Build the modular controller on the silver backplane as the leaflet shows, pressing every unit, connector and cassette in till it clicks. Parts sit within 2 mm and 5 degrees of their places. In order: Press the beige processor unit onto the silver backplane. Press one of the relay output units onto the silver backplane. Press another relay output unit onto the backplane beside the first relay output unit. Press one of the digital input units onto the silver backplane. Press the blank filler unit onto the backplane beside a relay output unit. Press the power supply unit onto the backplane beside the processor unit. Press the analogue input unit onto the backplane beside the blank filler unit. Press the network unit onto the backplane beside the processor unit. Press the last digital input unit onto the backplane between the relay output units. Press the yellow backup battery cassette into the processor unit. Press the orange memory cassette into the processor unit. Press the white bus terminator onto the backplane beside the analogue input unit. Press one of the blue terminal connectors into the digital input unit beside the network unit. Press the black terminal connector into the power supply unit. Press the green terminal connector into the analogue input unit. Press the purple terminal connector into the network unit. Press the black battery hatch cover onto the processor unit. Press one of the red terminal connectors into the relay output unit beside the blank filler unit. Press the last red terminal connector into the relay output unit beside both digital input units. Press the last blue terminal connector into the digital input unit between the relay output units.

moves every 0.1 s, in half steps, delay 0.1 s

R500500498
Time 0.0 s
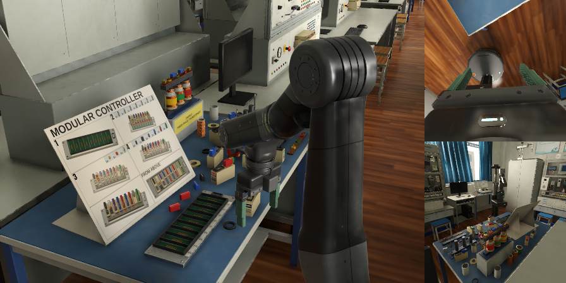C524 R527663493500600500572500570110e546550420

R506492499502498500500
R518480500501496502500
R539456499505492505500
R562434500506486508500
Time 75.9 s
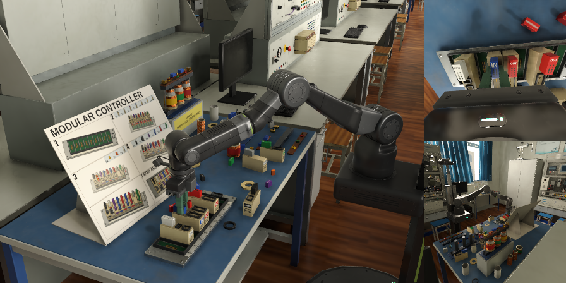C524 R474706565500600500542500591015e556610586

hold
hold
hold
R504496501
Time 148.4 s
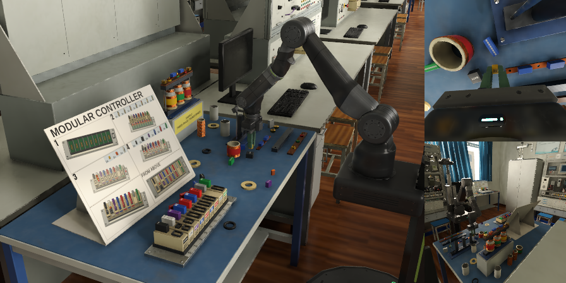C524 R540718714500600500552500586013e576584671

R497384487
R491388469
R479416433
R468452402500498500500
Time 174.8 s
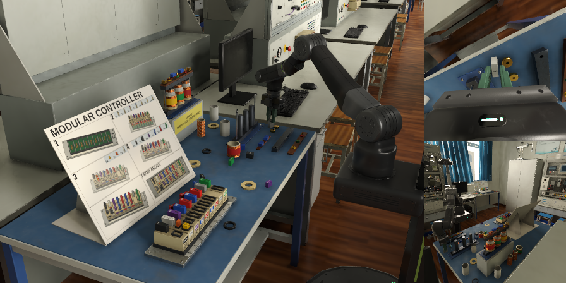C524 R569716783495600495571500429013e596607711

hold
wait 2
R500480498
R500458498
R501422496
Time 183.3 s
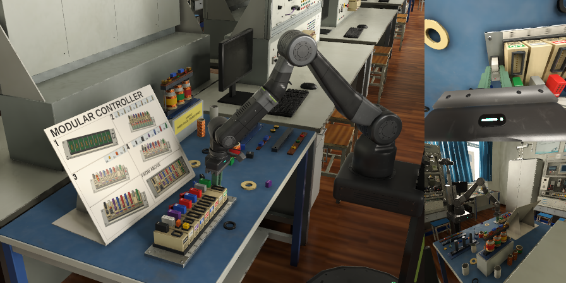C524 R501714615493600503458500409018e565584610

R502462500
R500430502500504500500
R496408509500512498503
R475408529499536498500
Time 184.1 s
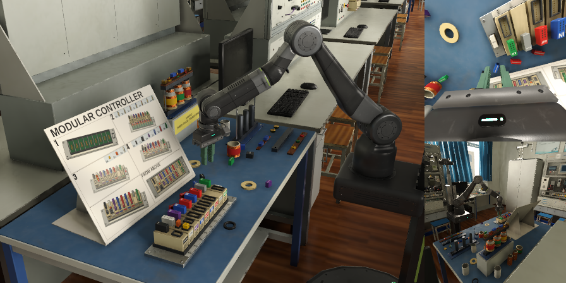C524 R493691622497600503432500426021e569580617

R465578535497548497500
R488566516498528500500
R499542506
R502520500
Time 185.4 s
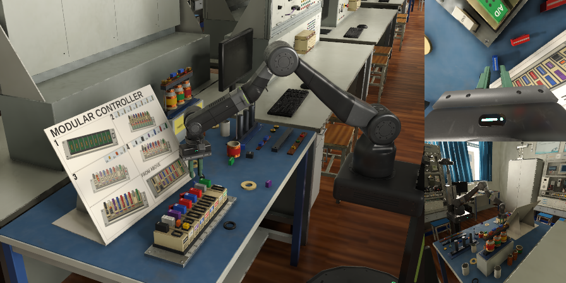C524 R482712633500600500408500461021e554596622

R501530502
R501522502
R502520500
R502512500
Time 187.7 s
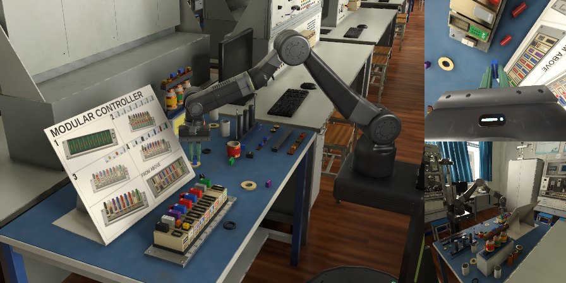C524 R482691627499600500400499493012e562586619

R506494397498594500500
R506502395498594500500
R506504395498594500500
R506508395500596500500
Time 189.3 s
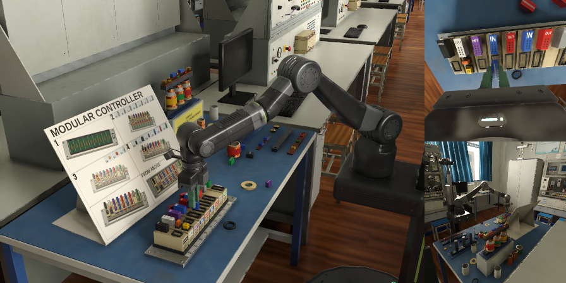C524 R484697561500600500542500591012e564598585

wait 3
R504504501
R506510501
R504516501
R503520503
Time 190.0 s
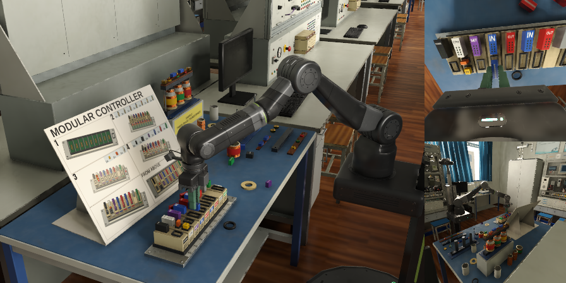C524 R484699561500600500542500591012e564598585

R501518502
R502512500
R502510500
R504510501
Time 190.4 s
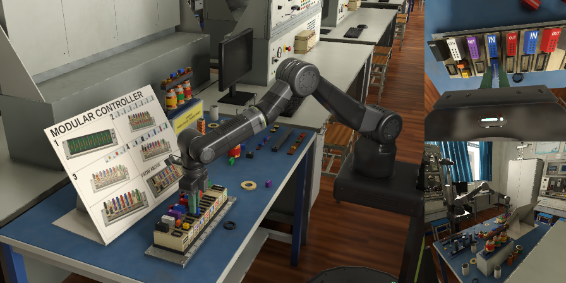C524 R484703561500600500542500591012e563600584

R504512501
R504516501
R503524503
R501522502
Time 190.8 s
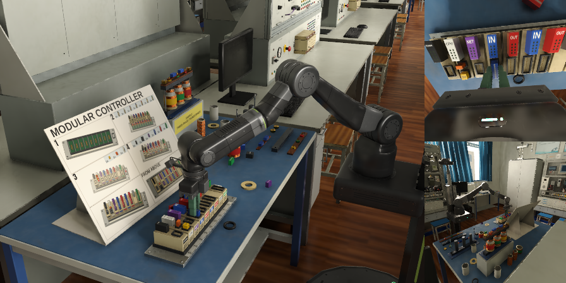C524 R484705561500600500542500591012e562601584

R501524502
hold
hold
R503512503
R503502503500500500510
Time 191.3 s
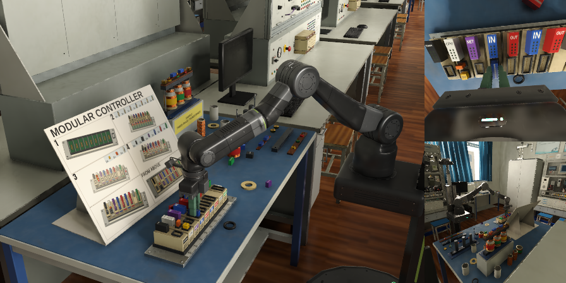C524 R484705561500600500542500591012e562602584

R503500503500500500508
hold
hold
hold
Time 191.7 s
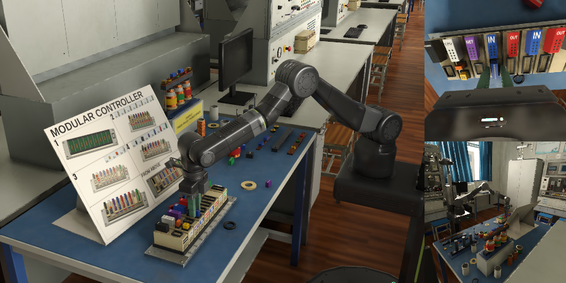C524 R484705561500600500542500591022e562601584

hold
hold
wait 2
R502482500
R503464505500494500500
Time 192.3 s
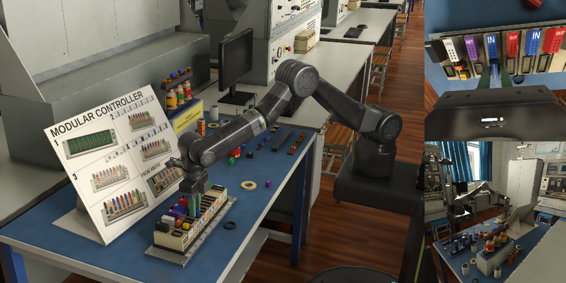C524 R484705561500600500542500591020e562601584

R503438523500472500500
R503426548500446500500
R506440581500428500500
R505470608500420500500
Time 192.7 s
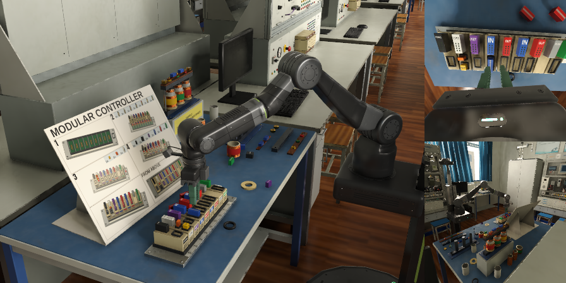C524 R484694566500600500522500598020e565594588

R506490623500416500500
R506496623502414500500
R506498623502414500500
R506500623502414500500
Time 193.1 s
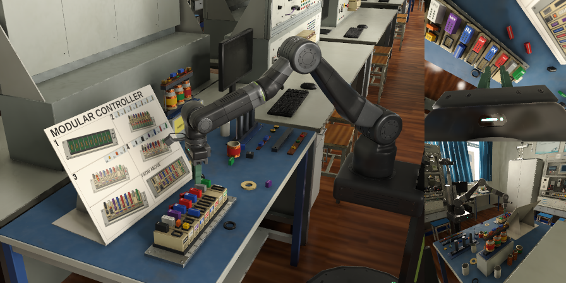C524 R485690587500600500470500595020e566587601

R506500625500414500500
R506498623500414500500
R506500623502414500500
R506502623502414500500
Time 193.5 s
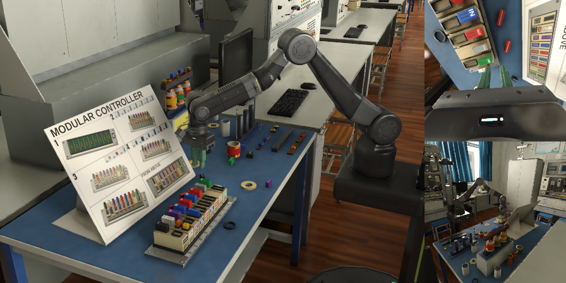C524 R486690613500600499419500559020e566583614

R507510621502414500500
R506524614500416500503
R505554585500426500500
R504576552502442500500
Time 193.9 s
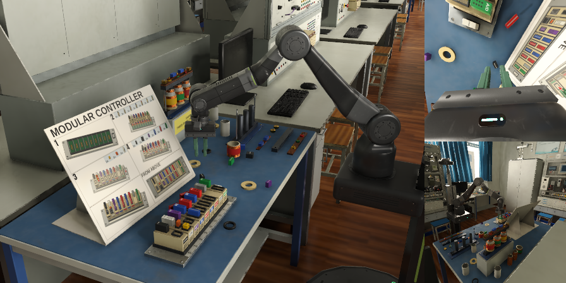C524 R487693642500600500400500491020e564584627

R503566521502466500500
R501540506
R502520500
R502510500
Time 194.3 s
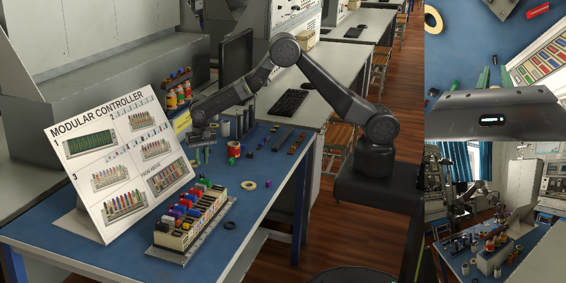C524 R487706649501600500407501464023e558591630

hold
hold
hold
R502508500
R504518501
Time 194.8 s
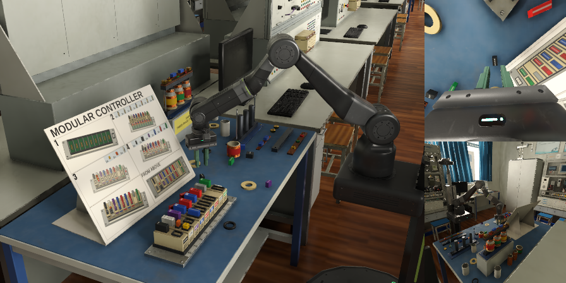C524 R487708649500600500406500465023e558592630

R504532501500498502500
R502540500
R502538500
R502530500
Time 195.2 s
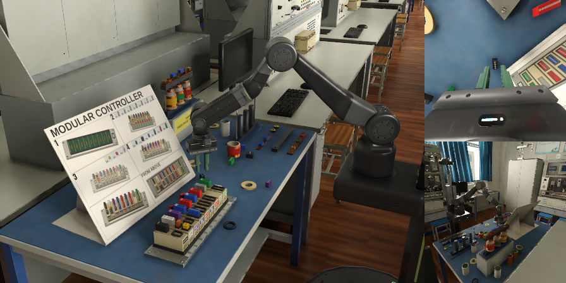C524 R487714649500600500407500464023e555595631

R504524501
R504520501
R502512500
hold
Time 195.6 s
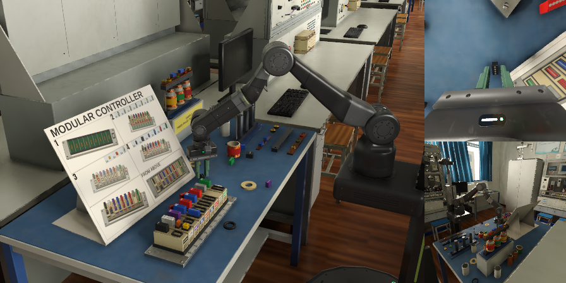C524 R487720649499600500407500464023e553598631

hold
R502496500500500500476
hold
hold
hold
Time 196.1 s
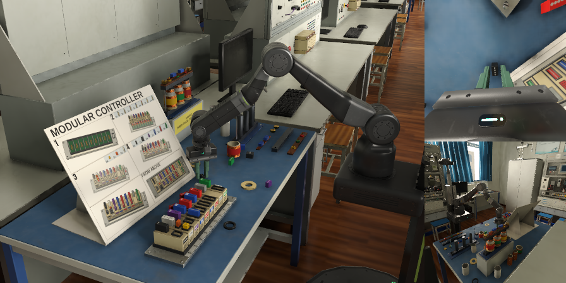C524 R487721649500600500407500464023e553599631

hold
hold
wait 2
R504482501
R504460501
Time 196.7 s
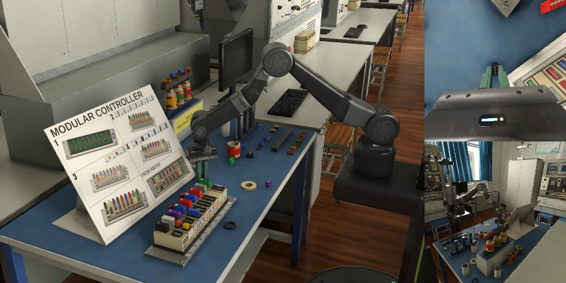C524 R487721649500600500407500464012e553599631

R502426500
R500400498500502500500
R501384488500516500500
R499386469500534500500
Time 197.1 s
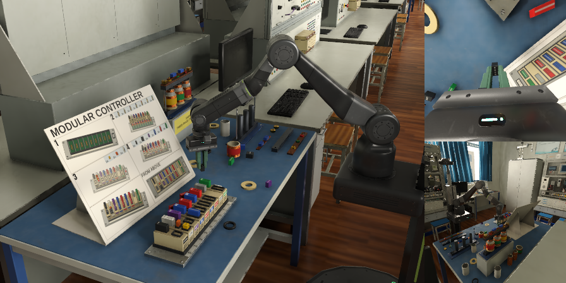C524 R487707649499600500407499464012e558591630

R494416431500552498500
R489452397499566498500
R486482377498572500500
R486494376500572502500
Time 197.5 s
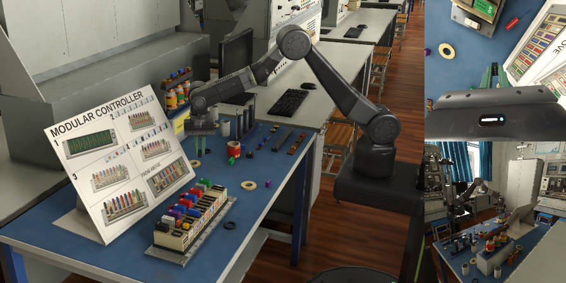C524 R486689635500600500400500499012e565583623

R487502374500572500500
R487502374498572500500
R486502376498574500500
R488502376500574502500
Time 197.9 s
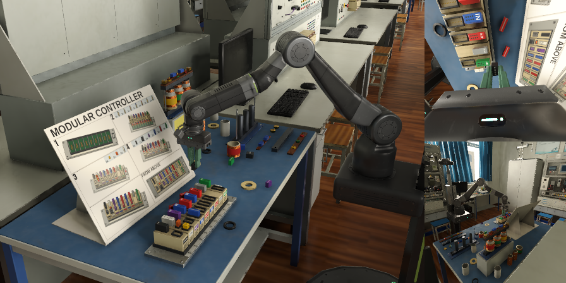C524 R482689612500600501410500545012e564586610

R488506376500572502500
R486508376498572501500
R486510376498574500500
R486512376498574500500
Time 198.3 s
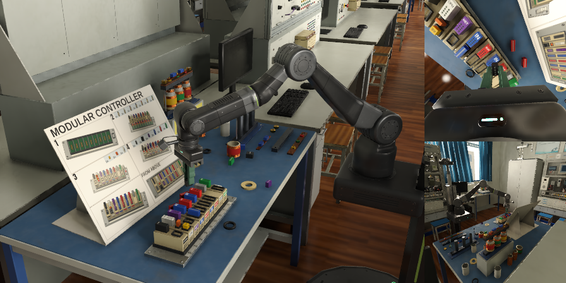C524 R478690581500600501452499588012e562594596

R486514376500572502500
R488516376500572502500
R489516382498570501500
R490516395498564501500
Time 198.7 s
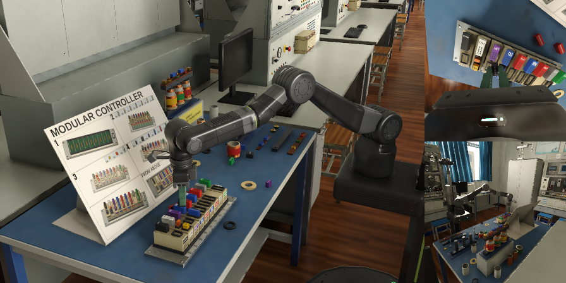C524 R475694554500600501504499600012e560608581

R493512424498546500500
R496508454498528500500
R499502479500514502500
R502498490500506502500
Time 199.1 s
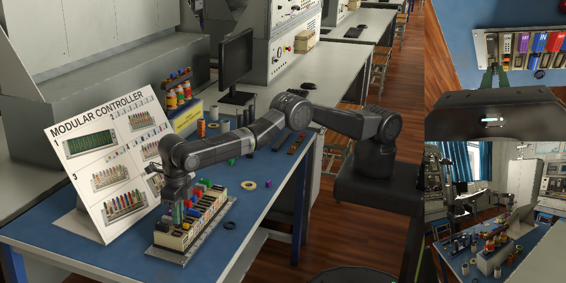C524 R473697537500600500539500592012e558624572

R503498497
hold
hold
hold
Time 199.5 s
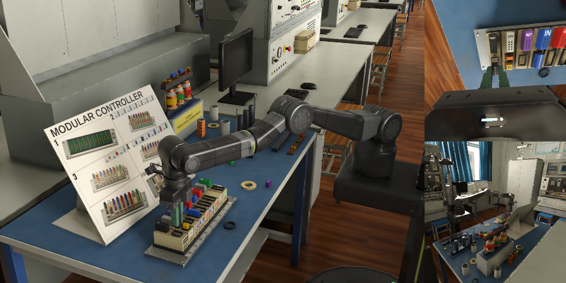C524 R472697535500600500541500591012e558625571

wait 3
R504506501
R504516501500502500500
R504522501
R504520501
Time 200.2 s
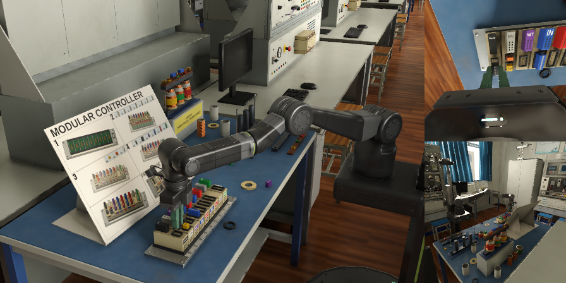C524 R473700536500600500542500591012e557626571

R504516501
R504512501
R504512501
R502512500
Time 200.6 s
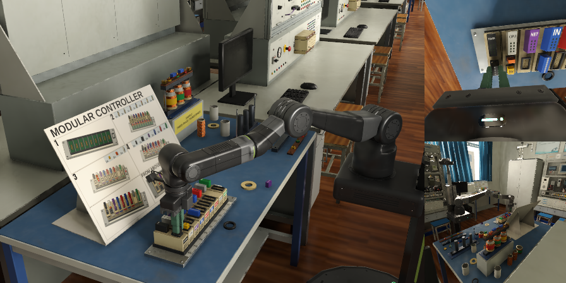C524 R473703535500600500542500591012e557627571

hold
R504508501
hold
hold
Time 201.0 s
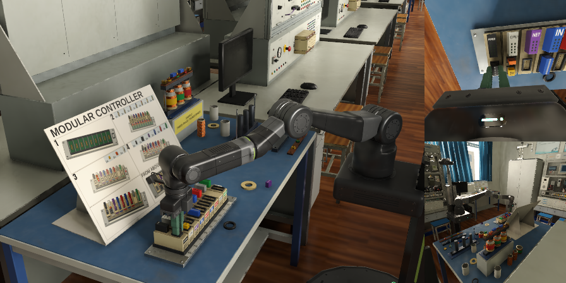C524 R473704535499600500542500591012e557628571

R504500501
R504500501499500498510
R504498501499500498508
hold
hold
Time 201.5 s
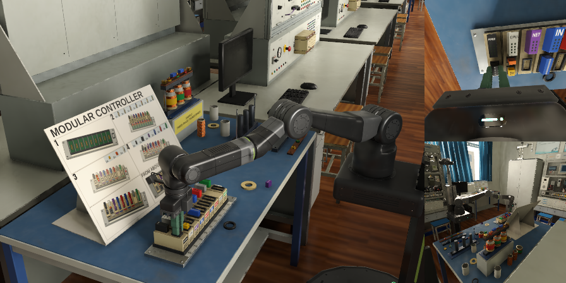C524 R473704535500600500542500591012e557628571

hold
R503498503500500500500
hold
hold
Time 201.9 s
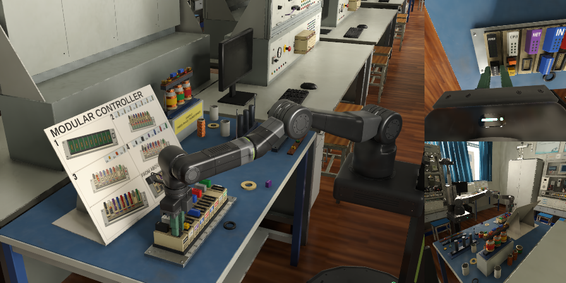C524 R473705535500600500542500591020e557628571

hold
R504480501
R504458507500502500500
R512434529500512500500
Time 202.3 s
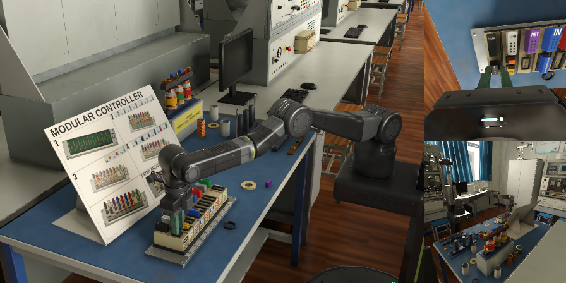C524 R473702536500600500542500591020e557627571

R521424560500524500500
R529442593500532502500
R536474617500534500500
R538494626500534500500
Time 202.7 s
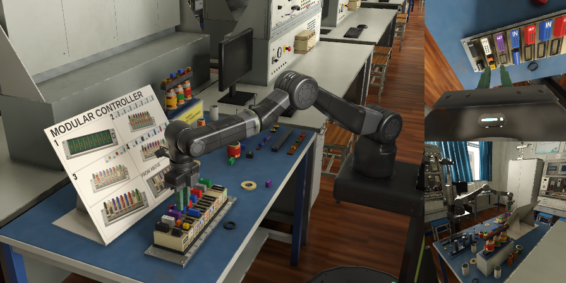C524 R477690550499600500558500582020e561608578

R538498626500534500500
R540498627500534500500
R540498628500536500500
R540498628500536498500
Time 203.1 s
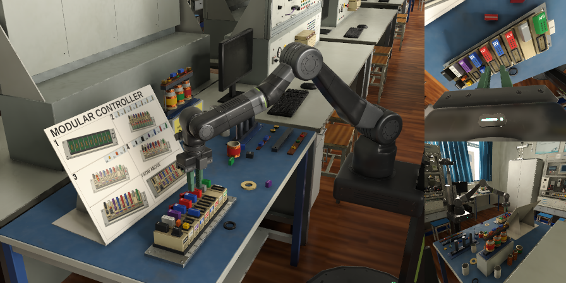C524 R485690578499600500577501564020e566590593

R540500628500534498500
R538500626502534500500
R538498626502534500500
R540498627500534500500
